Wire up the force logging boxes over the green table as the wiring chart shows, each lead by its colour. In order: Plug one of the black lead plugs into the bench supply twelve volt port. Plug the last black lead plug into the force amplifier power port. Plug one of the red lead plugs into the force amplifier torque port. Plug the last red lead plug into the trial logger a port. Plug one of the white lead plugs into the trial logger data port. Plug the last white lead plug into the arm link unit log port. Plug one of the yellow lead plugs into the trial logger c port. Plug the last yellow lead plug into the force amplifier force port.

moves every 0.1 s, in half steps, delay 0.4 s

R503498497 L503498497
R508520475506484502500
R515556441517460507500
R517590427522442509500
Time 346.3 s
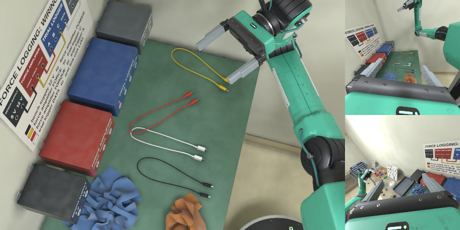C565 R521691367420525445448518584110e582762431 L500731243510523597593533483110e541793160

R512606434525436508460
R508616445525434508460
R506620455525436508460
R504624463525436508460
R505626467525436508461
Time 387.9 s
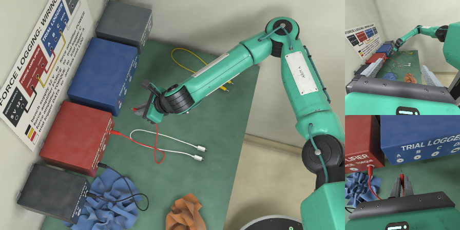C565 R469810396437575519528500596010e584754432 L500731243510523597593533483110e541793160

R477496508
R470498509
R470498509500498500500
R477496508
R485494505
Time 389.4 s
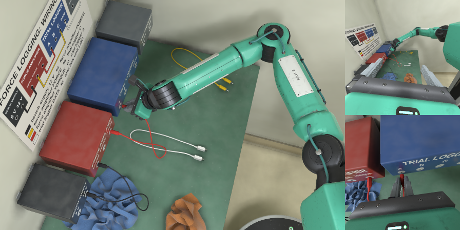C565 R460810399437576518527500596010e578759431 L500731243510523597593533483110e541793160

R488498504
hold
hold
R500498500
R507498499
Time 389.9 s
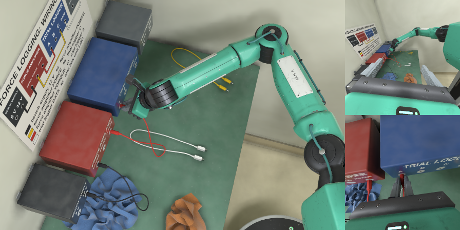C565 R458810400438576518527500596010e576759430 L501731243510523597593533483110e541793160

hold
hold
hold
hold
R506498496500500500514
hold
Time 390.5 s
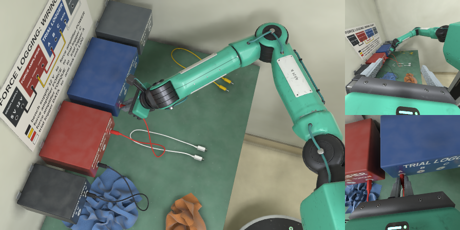C565 R458810400437575518527500596010e577758430 L500732243510523597593533483110e541793160

R505496498
hold
R507492499
R527476492500496500500
R550458484500486500500
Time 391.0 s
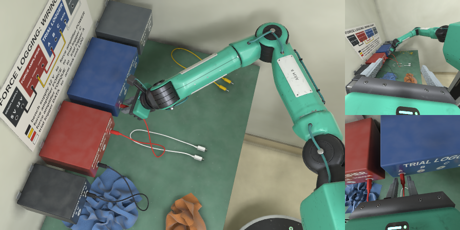C565 R459810400437575518527500596024e577758430 L500731243510523597593533483110e541793160

R567464478500464500500
R576484477501444498500
R577498475501432498500
R575502475501430498500
R573504474501430498500
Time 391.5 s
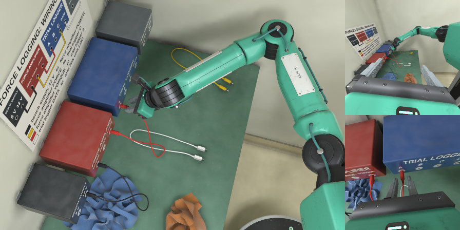C565 R463806398436575515523500597024e582755432 L500732243510523597593533483110e541793160

R573504474501430498500
R574504472501430498500
R574506472501430498500e526506500
R573512469501430498500
R571514469500430500500
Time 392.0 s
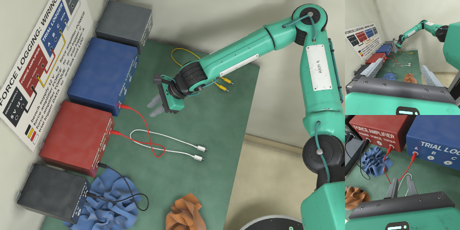C565 R483805392439577480468499595024e602740433 L500731243510523597593533483110e541793160

R571520469501430498500
R570522471501430498500
R567526469501430498500
R565532468503432499500
R559542468503430499500
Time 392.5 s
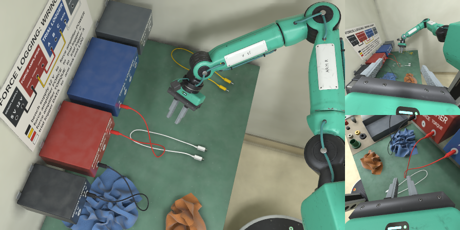C565 R501807385462577449419499558024e610739433 L500731243510523597593533483110e541793160

R551550471503430499500
R538560475503432499500
R526566478503432499500
R511568483502432501500
R496568488502432501500
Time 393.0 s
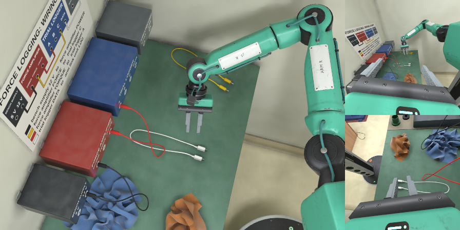C565 R518815378499578438400499500024e604742434 L500731243510523597593533483110e541793160

R484568496504432502500
R474566500504432502500
R465564505504434502500
R463556506502438501500
R476534505502460501500
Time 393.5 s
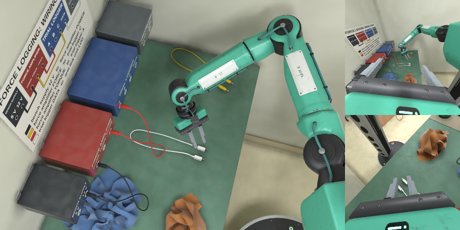C565 R523833373536579450419499442024e584754432 L500731243510523597593533483110e541793160

R493510501
R502498501
hold
hold
hold
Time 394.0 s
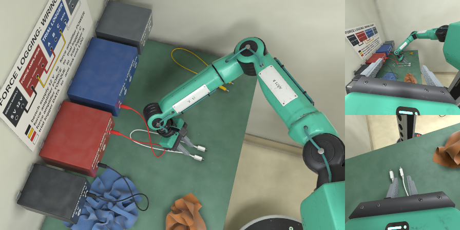C565 R515848374556579475460499408024e563769424 L500732243510523597593533483110e541793160

R519520491500496500500e496502498
R537540485500492500500e498504499
R544548481502492501500
R539544484502494501500
R526542489
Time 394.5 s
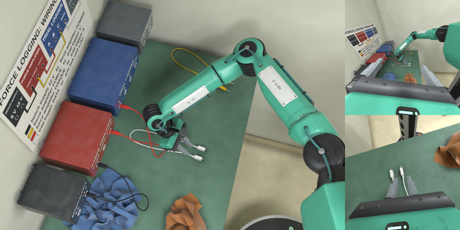C565 R515848374556580476461500408024e563769424 L500731243510523597593533483110e541793160

R512536496
R503520499499500502500
hold
hold
hold
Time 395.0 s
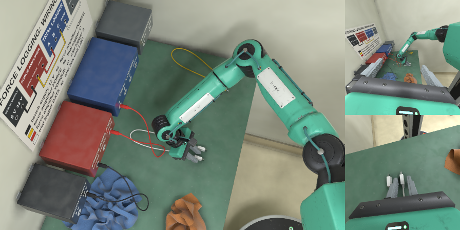C565 R523859371557580480466500406024e563771424 L500731243510523597593533483110e541793160

R503502499500500500475
hold
hold
R503502497
R503496497
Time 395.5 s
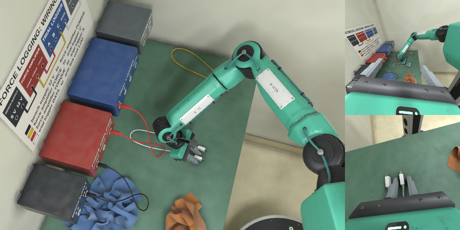C565 R524862371557580480466500406025e563772423 L500732243510523597593533483110e541793160

R507466499500506500500
R513430501500518500500
R523412507499540502500
R529412514499558502500
R530414523498566499500
R523414529498568499500
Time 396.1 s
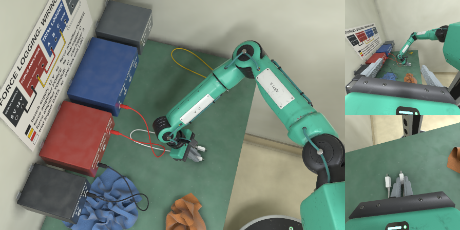C565 R524860371557580479465500406008e564771424 L500732243510523597593533483110e541793160

R515418538498568499500
R509426542498564499500
R506454528498542499500
R503482510
hold
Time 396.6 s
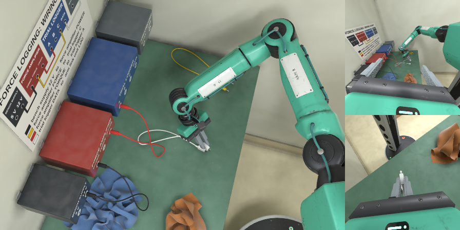C565 R530838376539580455425500434009e586754433 L500731243510523597593533483110e541793160

R499498497
hold
hold
hold
hold
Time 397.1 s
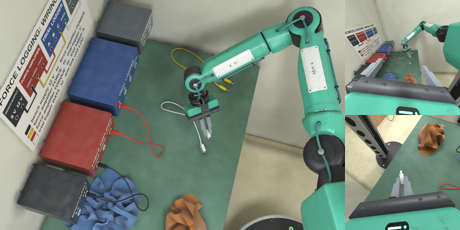C565 R530828382524580445408500460009e599745434 L500731243510523597593533483110e541793160

hold
R497476523502526494500
R494452547503552486500
R489444558503564477500
R486452555501562472500e522492498
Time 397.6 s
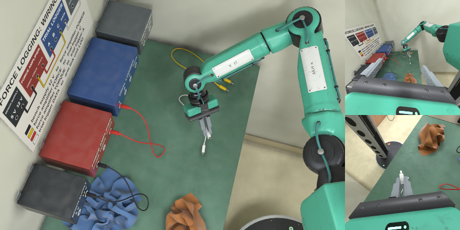C565 R530828382524580445408500460008e599745434 L500731243510523597593533483110e541793160

R481462553498558467500
R479466552495556464500
R478470549492556462500
R476472548489556463500
R474476548484556465500
